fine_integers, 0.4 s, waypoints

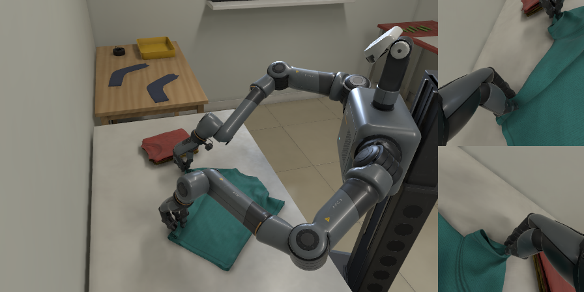R 697 -13 810, -1 -1 -100, 97 23 -1, 0, tips 16 38 125, 24 51 125, 6 50 126, -13 47 121. L 635 264 807, -16 6 -99, -93 32 17, 0, tips 17 -34 125, 24 -50 125, 6 -49 125, -13 -48 121. Base. Camera 368 1000 1671, 15 -80 -58, -98 -20 2
69718,-1344,80981,-19519,-24613,141,0,1572,3766,12487,2378,5062,12497,560,4977,12593,-1257,4710,12081,63469,26398,80698,17578,-24751,-2135,0,1668,-3366,12452,2373,-5007,12476,560,-4919,12547,-1264,-4793,12136,0,0,0

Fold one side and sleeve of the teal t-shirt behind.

69720,-1338,80978,-19517,-24616,142,44,1853,5620,11887,2291,4115,12142,560,4432,12293,-1302,4700,12083,63637,26386,80989,17578,-24750,-2135,0,1768,-4966,11952,2273,-4207,12176,560,-4442,12284,-1267,-4827,12132,0,0,-2
